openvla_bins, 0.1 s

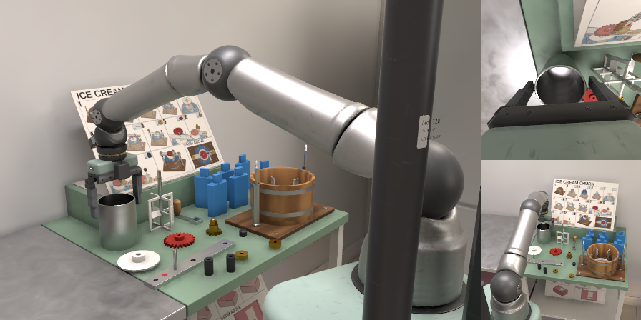R -298 111 1140, 1 96 27, 67 -21 72, 110. Base. Camera 512, -1 -96 -27

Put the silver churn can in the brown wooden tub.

128 128 128 128 128 128 176 128 128 128
